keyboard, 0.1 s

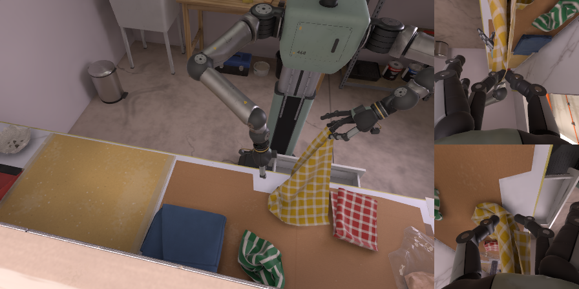R 209 995 616, 21 97 -12, 21 7 98, 26, tips 0 -22 145, 23 102 129, 0 21 146, -23 102 129. L 409 733 606, -72 69 -6, -6 -15 -99, 0, tips 0 5 143, 23 -77 145, 0 -6 148, -23 -78 145. Base. Camera 1979, 0 79 61, 100 -1 0

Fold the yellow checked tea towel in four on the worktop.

R> d2 f1 s3 q2 l1 z4
